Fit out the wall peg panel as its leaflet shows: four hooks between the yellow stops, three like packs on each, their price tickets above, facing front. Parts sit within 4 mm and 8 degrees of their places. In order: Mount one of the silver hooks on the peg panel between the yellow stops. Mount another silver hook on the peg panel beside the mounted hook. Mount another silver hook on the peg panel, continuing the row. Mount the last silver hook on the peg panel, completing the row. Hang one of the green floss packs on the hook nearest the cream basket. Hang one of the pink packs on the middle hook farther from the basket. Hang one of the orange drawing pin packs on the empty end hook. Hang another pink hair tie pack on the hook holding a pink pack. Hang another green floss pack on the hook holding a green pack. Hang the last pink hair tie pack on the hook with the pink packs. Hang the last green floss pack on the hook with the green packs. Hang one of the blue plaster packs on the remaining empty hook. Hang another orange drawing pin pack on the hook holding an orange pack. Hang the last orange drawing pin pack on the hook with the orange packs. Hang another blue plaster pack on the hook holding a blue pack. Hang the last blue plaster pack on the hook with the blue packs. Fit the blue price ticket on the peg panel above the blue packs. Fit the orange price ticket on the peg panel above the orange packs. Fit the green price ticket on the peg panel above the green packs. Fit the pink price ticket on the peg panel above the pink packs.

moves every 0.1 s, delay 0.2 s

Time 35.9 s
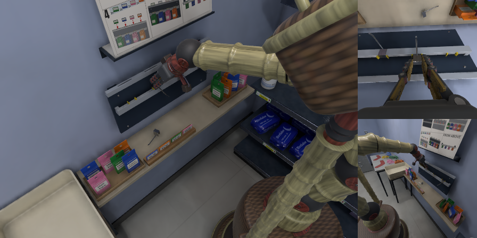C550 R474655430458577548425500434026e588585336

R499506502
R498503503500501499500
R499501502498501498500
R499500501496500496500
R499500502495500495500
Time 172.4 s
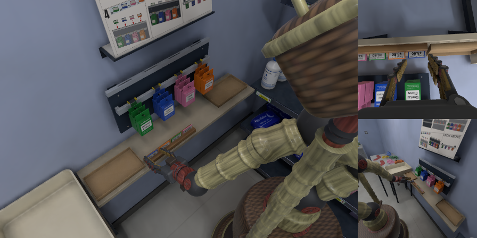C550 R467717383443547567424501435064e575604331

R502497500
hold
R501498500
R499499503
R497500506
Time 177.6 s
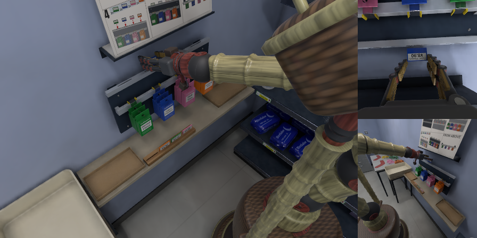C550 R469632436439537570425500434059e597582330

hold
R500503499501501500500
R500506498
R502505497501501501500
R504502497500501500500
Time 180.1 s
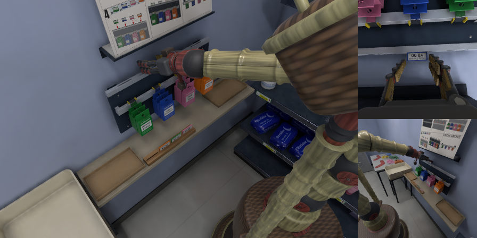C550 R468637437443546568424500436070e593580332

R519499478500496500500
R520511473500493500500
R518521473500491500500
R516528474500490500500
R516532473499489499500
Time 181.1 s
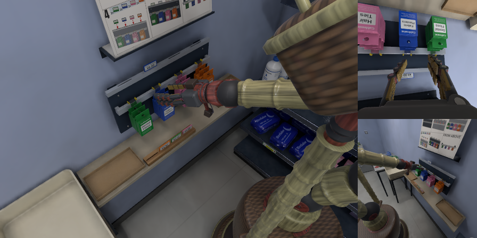C550 R482654413428546551443501418064e611583319

R511540475
R507537479
R505531485499501500500
R503522491499502500500
R501515494500502500500
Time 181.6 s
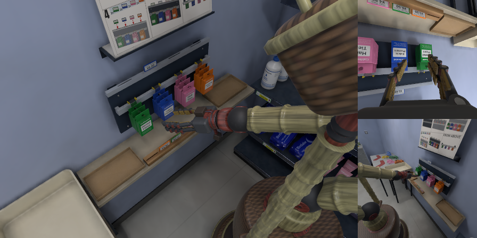C550 R488677398422546542453501412064e617594316

R501513494500502500500
R502512495500503500500
R501512495500503500500
R500512496500503500500
R499512496499503499500
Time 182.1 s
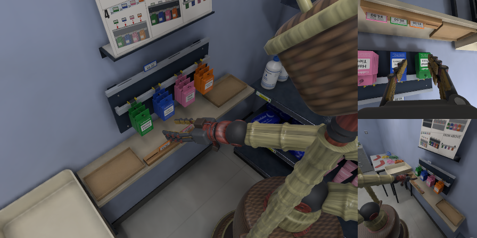C550 R488686395424546545449500414064e623614314

R499512497499504499500e503522505
R500512498500504500500
R499513498500505500500e499508507
R499514497500506500500e492494511
R498518497500506500500
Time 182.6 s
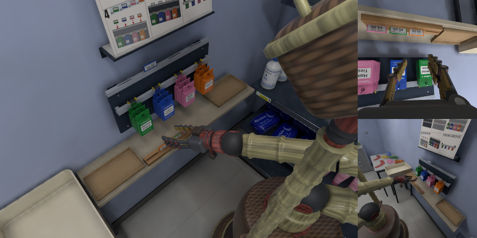C550 R487694394428547551443500418064e627633315

R497520497500507501500
R497525496500509501500
R496528496500510500500
R492529499500510500500
R490527504500508501500
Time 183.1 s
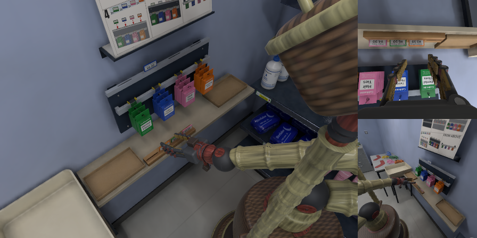C550 R485706392436547560432500427064e620628322

R489520508500504501500
R492512509500502500500
R496504505
hold
hold
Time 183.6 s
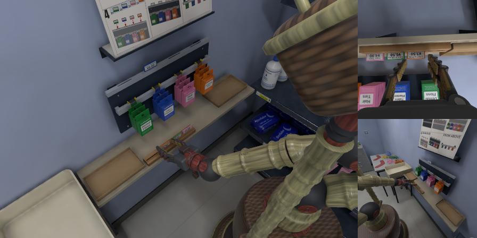C550 R479718396442547567424500435064e601623329

hold
R500500504
R498501507
R497502506
R496501503
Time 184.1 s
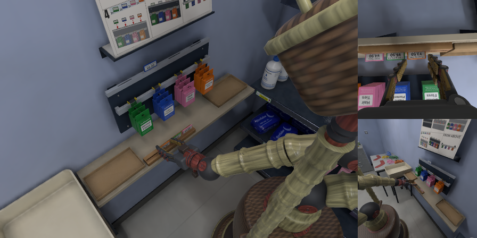C550 R479718397442547567425500434064e600623329

R497499501
R498499499
R498500500
R497501502
hold
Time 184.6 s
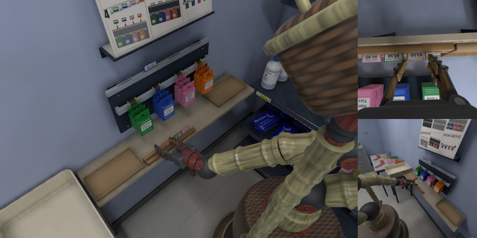C550 R477719398442547567425500434064e597623330

hold
hold
R502498499500500500489
hold
R501499500
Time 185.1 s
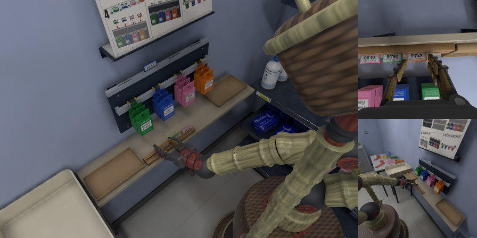C550 R476720399442547567425500434064e595623330

hold
hold
hold
R501498500
hold
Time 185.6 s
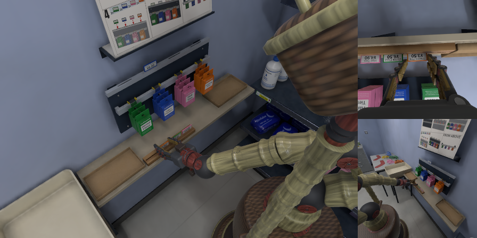C550 R476720399442547567424500434060e595623330

R501498500500500500492
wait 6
R501489500
R501479500
R502470500
R504466502
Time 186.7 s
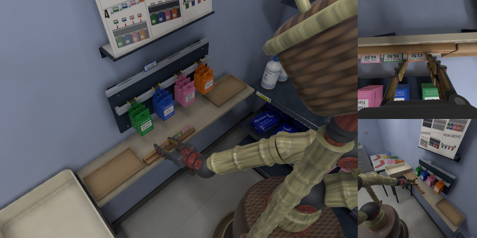C550 R476719399442547567425501434059e596622330

R507460505501500501500
R511456508
R516453512
R519451514501501501500
R521449516
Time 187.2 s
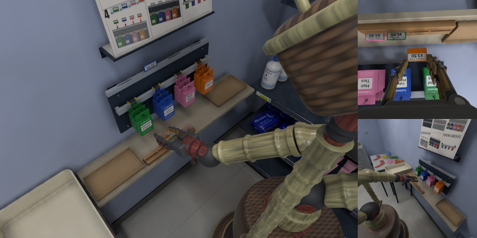C550 R479700401442546567425500434059e604614327

R521449516
R520449516501501501500
R520450516
R521450516
R521450516501501501500
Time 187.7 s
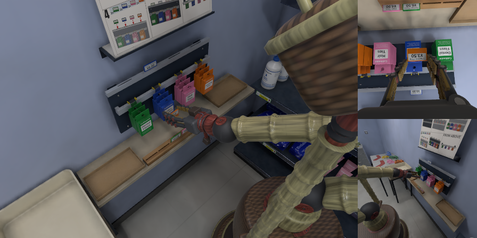C550 R490674409441545567425500434059e618603320

R520449516
R520450517
R519457518501501500500
R516464520502501501500
R513472519
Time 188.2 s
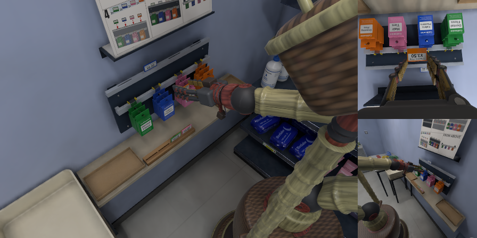C550 R500650416441543568424500434059e624590310

R511479518
R510483517
R509485517501500501500
R509488519
R509491520501500501500
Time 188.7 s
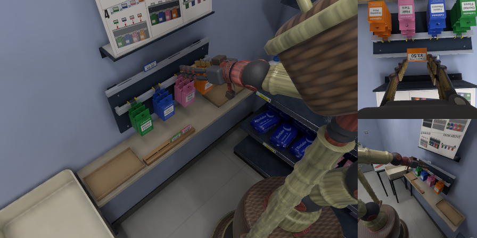C550 R507635426441542569424500435059e621583306

R508492520
R508493522
R508495524501500501500
R507497525
R507498529
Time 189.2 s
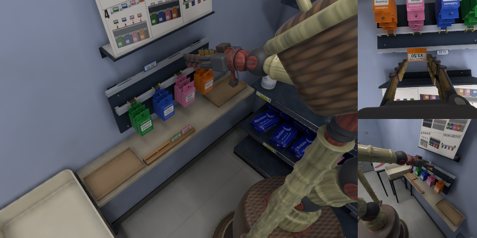C550 R511631436440541569424500435059e614582306

R507498538502500501500
R508498544502500502500
R509498545502501502500
R507498542
R501500537
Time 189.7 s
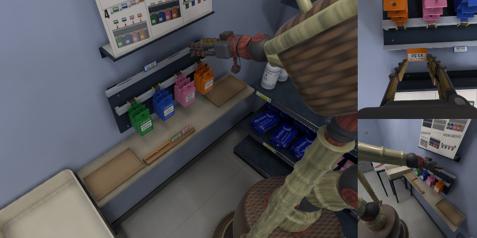C550 R515630455439538569425499434059e604582315

R496501530501501501500
R492502521
R492501511
R496500503501500500500
hold
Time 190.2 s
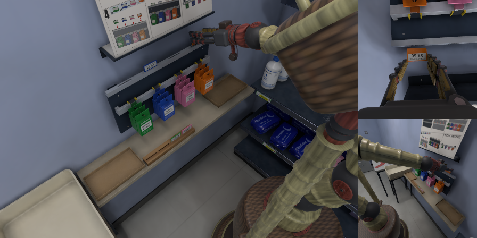C550 R516631474440537571424499435059e596583330

hold
hold
R501499500
R501499500
R501502499
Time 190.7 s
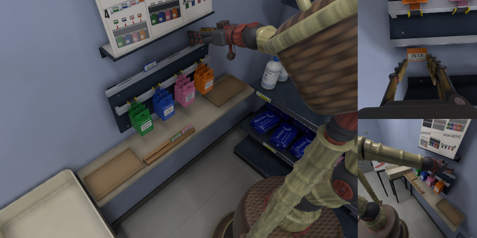C550 R515632475440536571424500435059e596584331

R502505498501499501500
R503505498
R504503497
R502503498498500499500
R500503500496500497500
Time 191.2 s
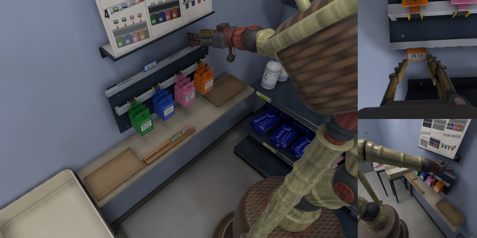C550 R515634475439535571424500435059e596585331

R498502502495499495500
R498499502495500495500
R499501502496500496500
R500503501498500498500
R501502500
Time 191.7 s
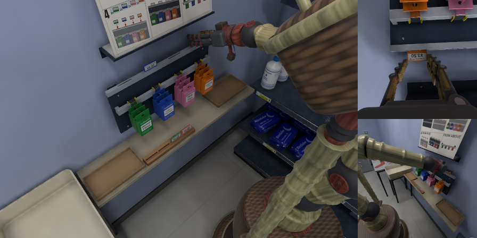C550 R514636475441543568424500434059e595582334

hold
hold
R501499500500500500511
hold
hold
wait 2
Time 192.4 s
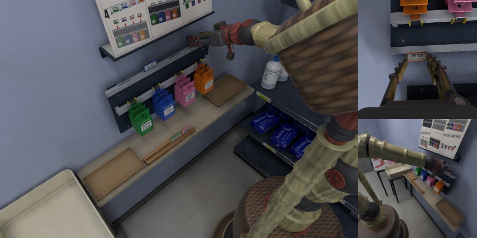C550 R514637476442546567424500435059e594581335

hold
hold
hold
hold
hold
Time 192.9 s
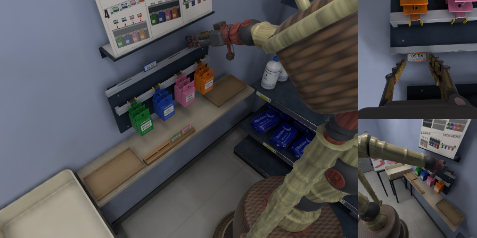C550 R514637476442546567424500435070e594581335

R507494492
R513492483499500500494
R515498469496502497500
R512510460492504494500
R506519459491506493500
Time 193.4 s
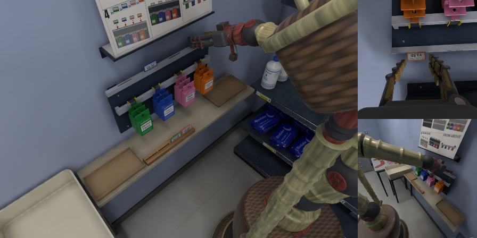C550 R517636471442547567424499435070e596581331

R502521465492506494500
R500517476494504495500
R500512484496502497500
R500513483498502499500
R499518477499502500500
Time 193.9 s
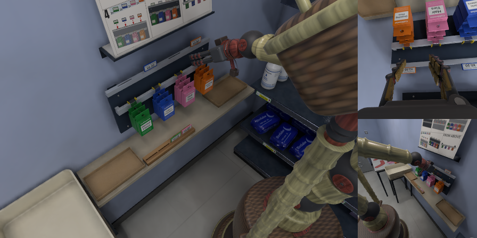C550 R518644454453560565419499442070e602579320

R498520473501501503500
R497521473502500506500
R497523474503499507500
R496524475503498508500
R494526472502497509500
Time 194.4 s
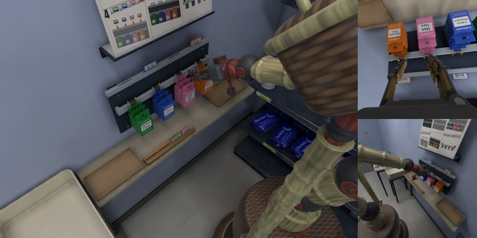C550 R515656441452557567417496444064e607580316

R493528471502497509500
R493530471502497508500
R493529473501497508500
R494521479500497506500
R496514485500498504500
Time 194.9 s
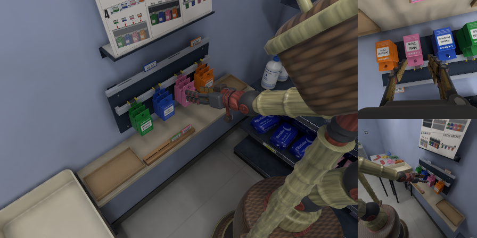C550 R512670429442546568421488441064e609582315

R496516486500498502500
R494523483500498501500
R492531479500498500500
R491535476501498498500
R490536476501498496500
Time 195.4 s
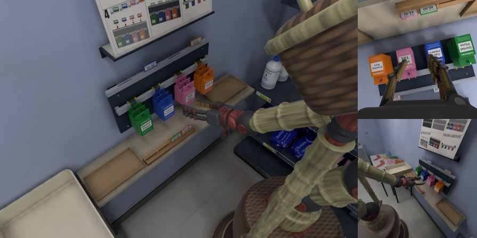C550 R507684418437541566424483438064e606582320

R490536477501498495500
R490536479502498494500
R489536481504498493500
R487534487504499493500
R485531494503499494500
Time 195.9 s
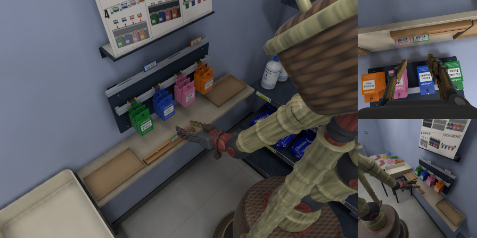C550 R501702408439544565424490436064e592584333

R485523501
R488514506501499499500
R495505505
hold
R501497500
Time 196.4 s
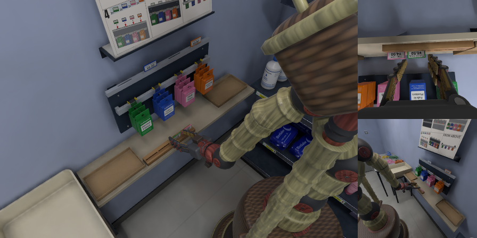C550 R492718407442547567425500434064e571589342

hold
Re523511491
hold
R500499501
R497502504500501499500
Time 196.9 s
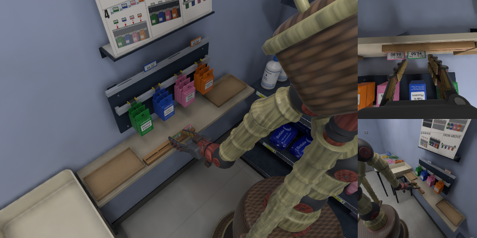C550 R492718407442547567425500434064e570589343

R495503506
R495503505
R496500503
R498499500
R498499499
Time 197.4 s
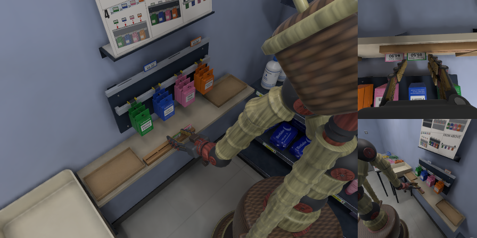C550 R490720410443548567424501435064e567591344

R497501501
R497501502
hold
hold
R502498499500500500488
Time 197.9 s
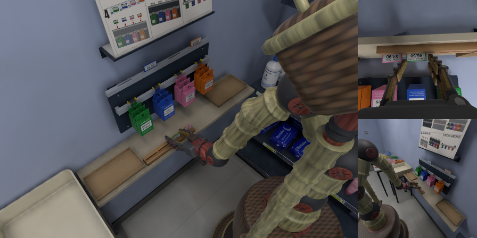C550 R488721411443548567424501435064e565591345

hold
hold
R501498500
R501498500
hold
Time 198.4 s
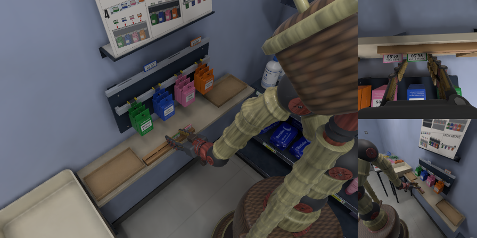C550 R488721410443548567424501435060e565591345

hold
R501498500500500500492
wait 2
R501489499
R501479499500500501500
R502470498499500501500
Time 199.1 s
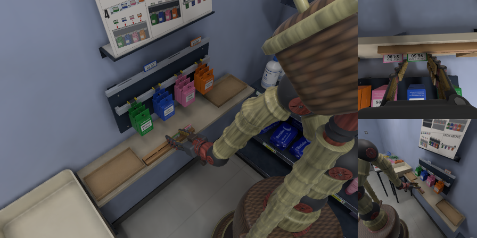C550 R488720411443548567424501435059e565591345

R502466497499499502500
R501461493497497505500
R501457489495494508500
R500453485494492511500
R499451483493491513500
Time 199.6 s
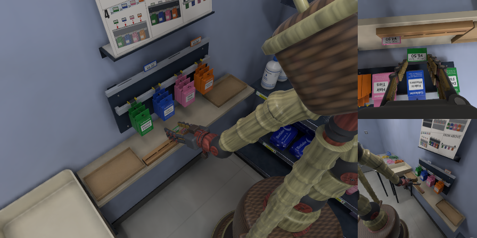C550 R488705409440547565425496433059e581585338

R498458485494492509500
R496466489495494505500e530502483
R495474494497496502500e520502489
R496479496498498499500e514500492
R493473495498498495500e514497493
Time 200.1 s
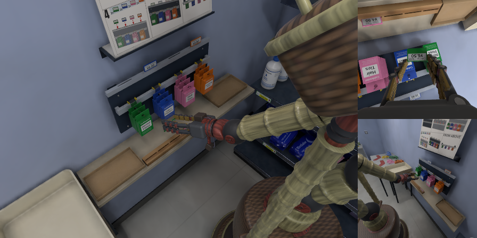C550 R486683402424540551437477425059e603583326

R491466494498497493500e515496493
R493471495498498494500
R495481497498499496500
R496487499499499497500
R496487499499499498500
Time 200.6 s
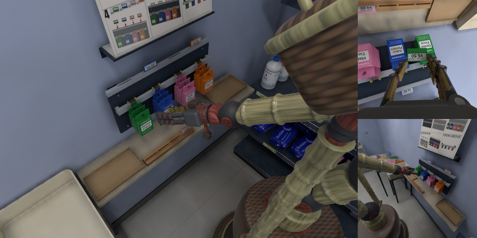C550 R482669400426550546439479424059e611582321

R497486497499498498500
R496486497499498497500
R493481498498499495500
R490476499497499493500
R488474500497499492500
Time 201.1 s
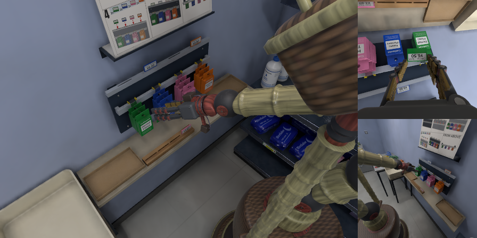C550 R479663399427554543440480423059e612582321

R487475501497499492500
R488478501499500494500
R490480502502501497500
R490483502505502499500
R489482503506504501500
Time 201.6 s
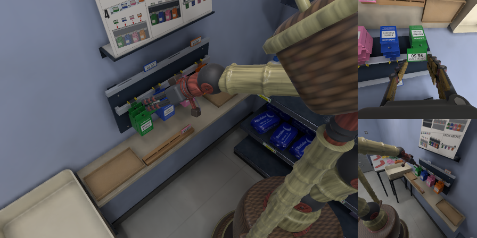C550 R472650401436566539438485423059e607580324

R485480505509506503500
R480476508512507504500
R475473510513507507500
R472473513513507509500
R470477515513507510500
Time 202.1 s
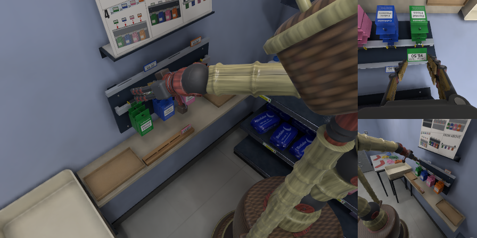C550 R463640405439557555431496428059e602579328

R470482517512506509500
R474490517509503507500
R482497515
R491500510
R499500504
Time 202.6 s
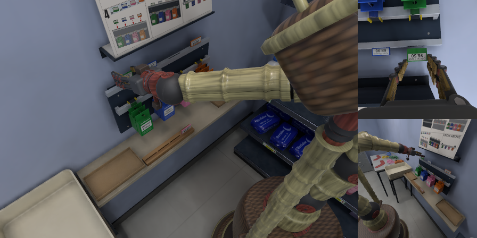C550 R449631414440538571424500435059e588582333

Re492490503
R502498499
hold
R501501500501501500500
R502504499
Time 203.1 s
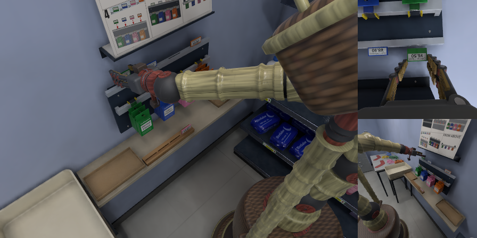C550 R446632417439536571424500435059e585583334

R502505498501501501500
R503504497501501501500
R503503498500501499500
R501502500497501497500
R499500502495500496500
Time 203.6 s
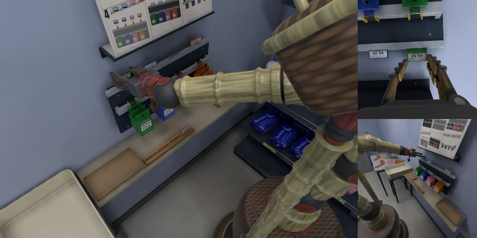C550 R446634416440534572423501436059e585584334

R499499502495500495500
R499500502496500496500
R500502501497500497500
R501503501
hold
